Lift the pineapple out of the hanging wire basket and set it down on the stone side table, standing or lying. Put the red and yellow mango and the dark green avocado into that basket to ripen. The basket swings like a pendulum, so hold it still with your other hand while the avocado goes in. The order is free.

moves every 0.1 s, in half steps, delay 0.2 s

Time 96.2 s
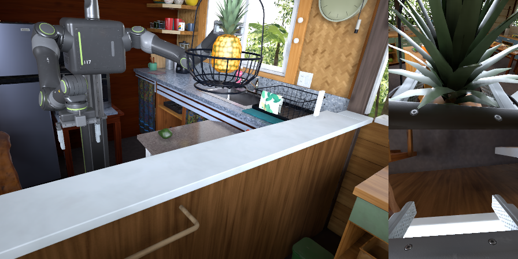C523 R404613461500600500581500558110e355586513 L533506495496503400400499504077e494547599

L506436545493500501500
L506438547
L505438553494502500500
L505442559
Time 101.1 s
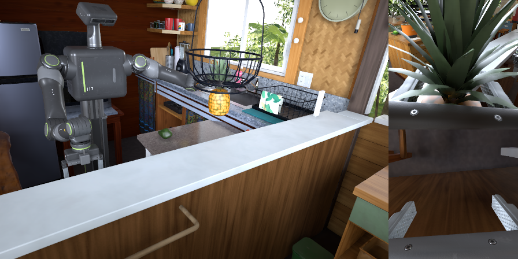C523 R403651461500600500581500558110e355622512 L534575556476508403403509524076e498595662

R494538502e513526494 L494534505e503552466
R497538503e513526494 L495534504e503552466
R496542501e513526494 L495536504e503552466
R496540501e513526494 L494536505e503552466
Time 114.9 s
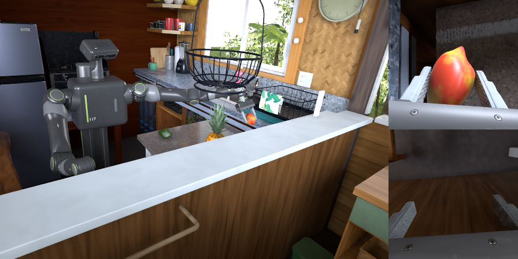C523 R403690461500600500581500558110e355662512 L597640625539581457412519456062e503614661

R496448501e512444493 L490446503e507452471
R496452501e512444493 L490452503e507456471
R497458503e512446495 L490456503e507458471
R498460501e512446495 L490458503e505458472
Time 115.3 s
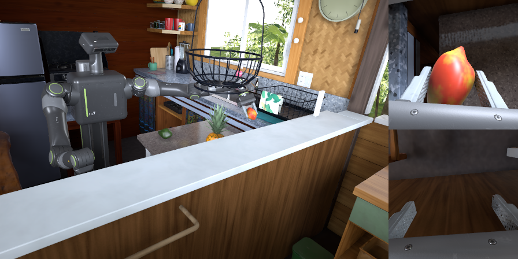C523 R403681461500600500581500558110e355653511 L597630625539581457412519456062e503605660

R498460501e512446495 L490456503e505458472
R496462501e512448495 L490460503e505460472
R496460501e512448495 L490458503e505460472
R496462501e512448495 L490460503e505460472
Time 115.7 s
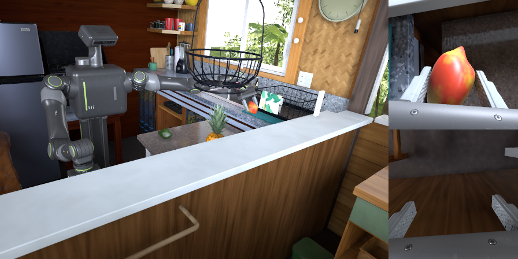C523 R403671461500600500581500558110e355644511 L597621625539581457412519456062e503595660

R497460503e512448495 L490458503e507458471
R497460503e512448495 L490460503e507460471
R497462503e512448495 L490460503e505462472
R496464501e512448495 L490462503e505462472
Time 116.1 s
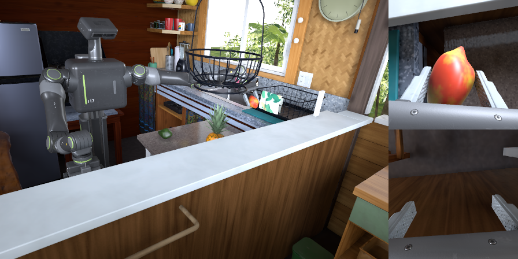C523 R403662461500600500581500558110e355635511 L597612625539581457412519456062e503587660

R496460501e512448495 L488458505e507460471
R496464501e512450495 L487462503e505462472
R497462503e512448495 L488460502e507462471
R495462504e512448495 L490462503e507460471
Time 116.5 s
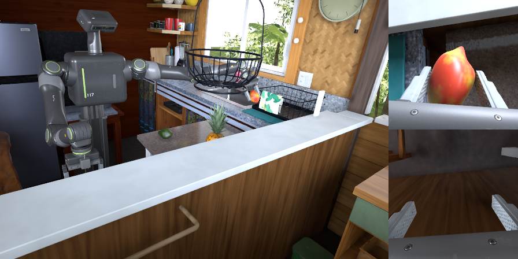C523 R403654461500600500581500559110e355627511 L597603625539581457412519456062e503578661

R497460503e512446495 L488460505e507458471
R496458501e513444494 L488456505e506458469
R496460501e513446494 L488456505e507458468
R496462501e513448494 L488460505e507460468
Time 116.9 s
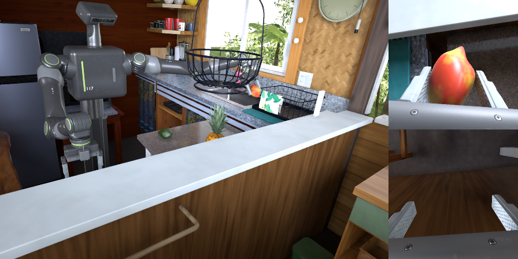C523 R403645461500600500581500558110e355618511 L597595625539581457412519456062e503570661

R497462503e513448494 L490462503e507462468
R497462503e513448494 L490462503e507462468
R494464502e513448494 L487462503e506462469
R494464502e512448495 L487462503e507462471
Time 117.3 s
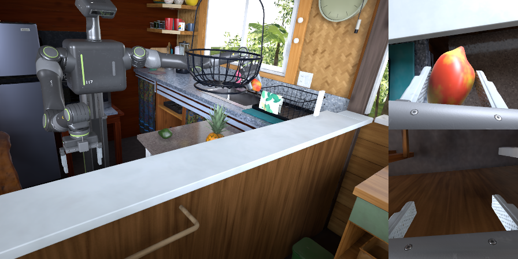C523 R403637461500600500581500558110e355610511 L597586625539581457412519456062e503561661

R494466502e512448495 L488464505e506462469
R497472503e513448497 L488470505e506464469
R497480503e513458497 L488478505e506474469
R496490501e513472494 L490486503e507486468
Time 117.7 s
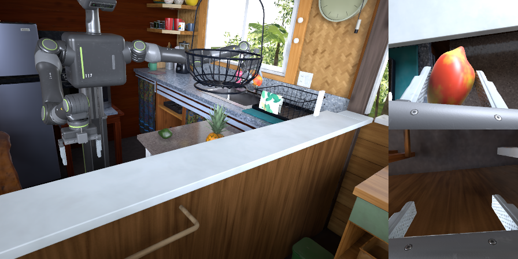C523 R403628461500600500581500558110e355602512 L597578625539581457412519456062e503553661

hold
R496498501
hold
hold
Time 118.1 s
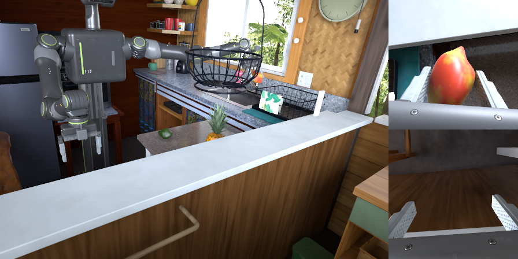C523 R403626461500600500581500559110e355598512 L597575625539581457412519456062e503549661

hold
L485492489496500498500
L483484467493500495500
L478474440491502495500
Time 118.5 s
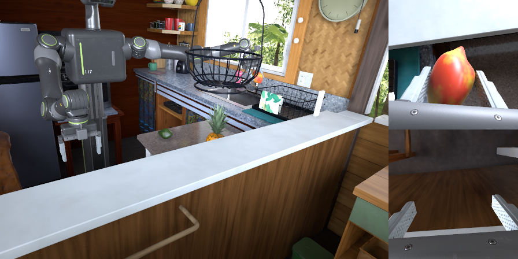C523 R403626461500600500581500559110e355598512 L597575625539581457412519456062e503549661

L473466418487504497500
L467460405485506497500
L465456402485506497500
L463454406485506497500
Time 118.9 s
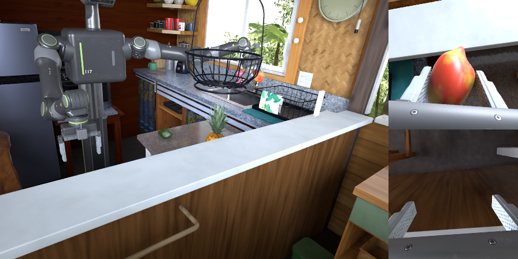C523 R403626461500600500581500558110e355598512 L594571612540578451412518456062e503551659

L459452407486506499500
L457450408486506499500
L453448409485506497500
L448446413485506497500
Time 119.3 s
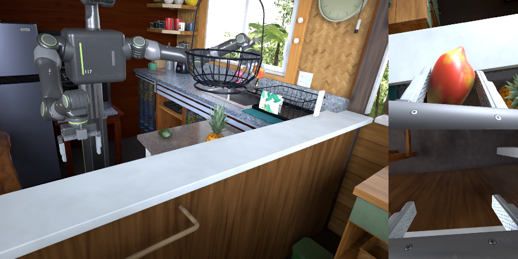C523 R403626461500600500581500558110e355598512 L588562589538572442410514459062e504553652

L446444417485506497500
L443440423485504497500
L438438426483504499500
L435438432483506499500
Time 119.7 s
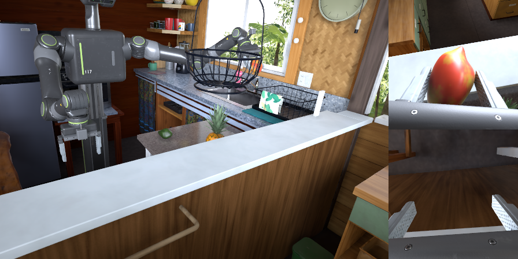C523 R403626461500600500581500558110e355598512 L578550569536564433408512462062e505554643

L432436434485506497500
L429436437485506497500
L424434441483506499500
L423436442484506500500
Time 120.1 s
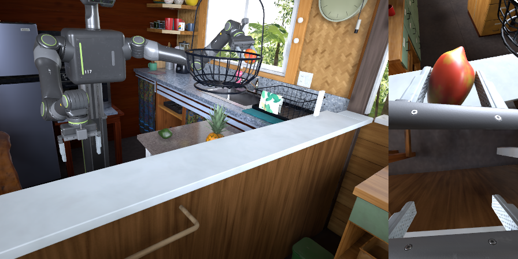C523 R403626461500600500581500558110e355598512 L565537552534556424407508464062e505554635

L423438442488506502500
L425442438493506501500
L427450428497508503500
L435464419501508504500
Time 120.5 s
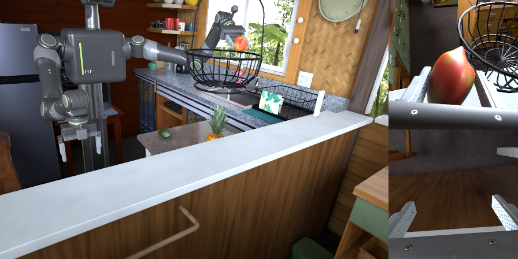C523 R403626461500600500581500558110e355598512 L550523539531547418406505467062e504553625

L444480411505508506500
L456504407511508507500
L464528407515508506500
L472552417517510504500
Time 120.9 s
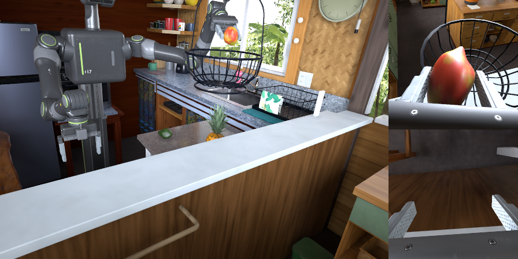C523 R403626461500600500581500558110e355598512 L537516520524549416404502473062e499547605

L478568427517510504500
L481574437517510504500
L478574446514510504500
L474568454513508503500
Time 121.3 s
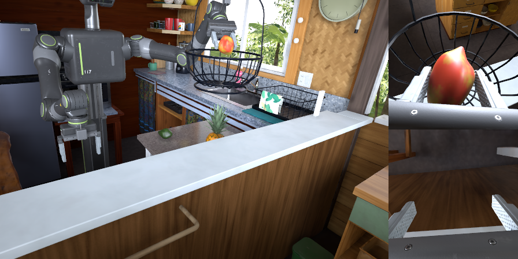C523 R403626461500600500581500558110e355598512 L531526500516561422402500480062e490543588

L472562461511506501500
L466546469507506499500
L460536474506504500500
L463528481504502499500
